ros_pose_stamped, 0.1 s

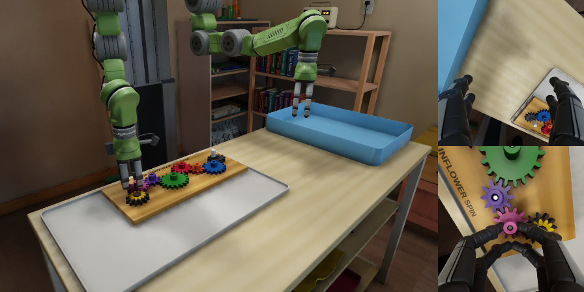R 396 -316 832, 0 0 -100, 97 -25 0, 16, tips 18 -17 146, 18 15 146, -18 7 143, -18 -6 143. L 565 239 996, 0 0 -100, 55 -84 0, 126, tips 18 74 147, 18 -74 147, -18 -74 147, -18 74 147. Camera 1119 -601 1279, -69 59 -41, 65 76 1
right_pose: {position: {x: 0.3965, y: -0.3155, z: 0.8316}, orientation: {x: -0.791, y: -0.611, z: 0.002, w: 0.000}}
right_gripper: {position: 0.0158}
right_thumb: {thumb_x: 0.0182, thumb_y: -0.0167, thumb_z: 0.1464}
right_index: {index_x: 0.0184, index_y: 0.0151, index_z: 0.1460}
right_middle: {middle_x: -0.0184, middle_y: 0.0073, middle_z: 0.1430}
right_ring: {ring_x: -0.0184, ring_y: -0.0055, ring_z: 0.1428}
left_pose: {position: {x: 0.5651, y: 0.2390, z: 0.9955}, orientation: {x: -0.959, y: -0.285, z: -0.001, w: 0.000}}
left_gripper: {position: 0.1261}
left_thumb: {thumb_x: 0.0184, thumb_y: 0.0740, thumb_z: 0.1466}
left_index: {index_x: 0.0184, index_y: -0.0741, index_z: 0.1465}
left_middle: {middle_x: -0.0184, middle_y: -0.0741, middle_z: 0.1465}
left_ring: {ring_x: -0.0184, ring_y: 0.0741, ring_z: 0.1465}

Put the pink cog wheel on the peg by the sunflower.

right_pose: {position: {x: 0.3959, y: -0.3154, z: 0.8310}, orientation: {x: -0.789, y: -0.615, z: 0.002, w: 0.001}}
right_gripper: {position: 0.0014}
right_thumb: {thumb_x: 0.0182, thumb_y: -0.0087, thumb_z: 0.1434}
right_index: {index_x: 0.0184, index_y: 0.0041, index_z: 0.1420}
right_middle: {middle_x: -0.0184, middle_y: 0.0035, middle_z: 0.1417}
right_ring: {ring_x: -0.0184, ring_y: -0.0025, ring_z: 0.1418}
left_pose: {position: {x: 0.5654, y: 0.2389, z: 0.9954}, orientation: {x: -0.959, y: -0.285, z: -0.001, w: 0.000}}
